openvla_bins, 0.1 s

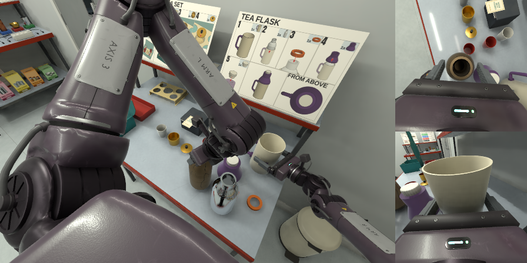R 290 92 731, -56 -47 69, 82 -43 37, 99. L 10 83 595, -27 30 91, 81 -44 39, 78. Base. Head 41 48. Camera 699, 0 -67 -74

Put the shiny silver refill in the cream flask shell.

128 128 128 128 128 128 208 128 125 124 128 128 128 180 128 128 128 128 128
